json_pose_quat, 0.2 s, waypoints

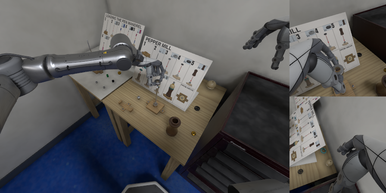R 478 -440 383, 0 0 -100, 100 0 0, 104, tips 9 -10 133, 25 112 135, 7 113 135, -11 113 131. L 566 -120 203, -34 -26 -90, -61 79 0, 16, tips 16 -28 122, 18 -71 124, 7 -48 69, -11 -46 62. Base. Camera 132 -11 624, 64 -7 -76, -11 -99 0
{"right": {"position": [0.478, -0.440, 0.383], "rotation": [0.001, -0.707, -0.707, 0.000], "gripper": 0.104, "thumb": [0.009, -0.010, 0.133], "index": [0.025, 0.112, 0.135], "middle": [0.007, 0.113, 0.135], "ring": [-0.011, 0.113, 0.131]}, "left": {"position": [0.566, -0.120, 0.203], "rotation": [0.210, 0.313, -0.924, 0.070], "gripper": 0.016, "thumb": [0.016, -0.028, 0.122], "index": [0.018, -0.071, 0.124], "middle": [0.007, -0.048, 0.069], "ring": [-0.011, -0.046, 0.062]}, "base": [0.000, 0.000, 0.000]}

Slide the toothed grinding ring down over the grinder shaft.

{"right": {"position": [0.477, -0.440, 0.383]}, "left": {"position": [0.567, -0.120, 0.200], "rotation": [0.211, 0.312, -0.924, 0.069], "gripper": 0.000, "thumb": [0.016, -0.031, 0.121], "index": [0.018, -0.067, 0.123], "middle": [0.007, -0.048, 0.072], "ring": [-0.011, -0.046, 0.064]}}
